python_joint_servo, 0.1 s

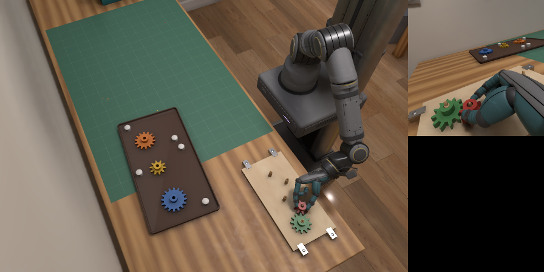R joints -59 37 18 106 87 -65 22, 354 431 40, 56 59 -58, 73 -69 0, 11, tips 13 23 104, 13 54 106, 5 38 52. Torso joints 445. Base. Camera 784 670 1010, -24 -50 -83, -89 45 -1
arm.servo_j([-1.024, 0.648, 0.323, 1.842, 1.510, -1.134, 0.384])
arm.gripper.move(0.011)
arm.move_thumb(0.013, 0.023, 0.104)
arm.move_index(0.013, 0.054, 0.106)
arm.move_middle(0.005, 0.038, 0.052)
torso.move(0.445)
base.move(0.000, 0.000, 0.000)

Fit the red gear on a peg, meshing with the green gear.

arm.servo_j([-1.027, 0.664, 0.319, 1.842, 1.500, -1.134, 0.400])
arm.gripper.move(0.000)
arm.move_thumb(0.014, 0.034, 0.102)
arm.move_index(0.014, 0.043, 0.102)
